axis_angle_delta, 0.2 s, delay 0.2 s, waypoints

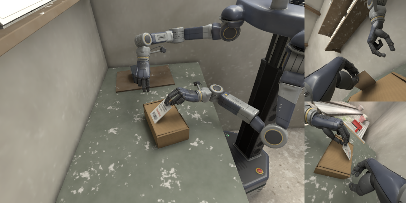R 607 -147 1013, 7 -2 -100, 36 93 0, 24, tips 15 27 125, 24 66 126, 6 66 125, -10 40 66, -21 39 60. L 550 5 999, 86 -7 -50, -50 2 -87, 0, tips 15 -43 123, 23 -53 125, 6 -53 125, -11 -43 56, -22 -42 51. Base. Camera 800 626 1575, -21 -74 -64, -94 34 -9

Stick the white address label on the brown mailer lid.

right position: 0.1 6.4 -1.7; rotation: 0.21 0.85 -0.48 0.3; gripper: 2.5; thumb: 0.0 0.1 0.0; index: 0.0 0.0 0.0; middle: 0.0 0.0 0.0; ring: 0.1 0.0 0.0; little: 0.0 0.0 -0.1
left position: -1.8 0.1 -3.5; rotation: 0.26 0.55 0.80 1.0; thumb: 0.1 -1.1 -0.4; index: -0.1 0.8 -0.3; middle: 0.0 0.6 -0.3; ring: 0.0 0.0 0.0; little: 0.1 0.1 0.1
base: 0.0 0.0 0.0
